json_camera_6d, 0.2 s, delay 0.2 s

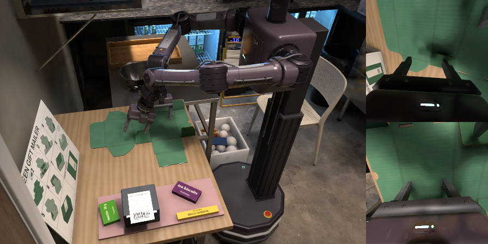R -105 -16 1456, 1 85 53, -97 14 -20, 80. L -211 37 1331, -38 76 53, 89 15 43, 80. Base. Camera 955, 3 -76 -65
{"right": {"position": [-0.105, -0.016, 1.456], "rotation": [0.242, 0.514, -0.823, -0.970, 0.137, -0.200], "gripper": 0.080}, "left": {"position": [-0.211, 0.037, 1.331], "rotation": [-0.245, -0.635, 0.732, 0.891, 0.150, 0.428], "gripper": 0.080}, "base": [0.000, 0.000, 0.000]}

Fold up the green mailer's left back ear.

{"right": {"position": [-0.105, -0.003, 1.466], "rotation": [0.244, 0.511, -0.824, -0.970, 0.138, -0.202], "gripper": 0.080}, "left": {"position": [-0.208, 0.017, 1.360], "rotation": [-0.245, -0.637, 0.731, 0.889, 0.154, 0.432], "gripper": 0.080}, "base": [0.000, 0.000, 0.000]}
